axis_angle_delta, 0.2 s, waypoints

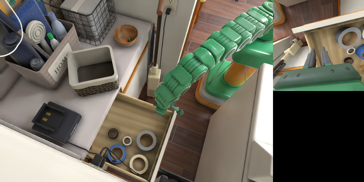R 465 721 149, 4 -2 -100, 4 100 -2, 21. Camera 424 1092 1104, 19 -41 -89, -92 -38 -3

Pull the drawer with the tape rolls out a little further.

position: -2.2 1.7 -3.9; rotation: 0.57 0.63 0.53 0.6
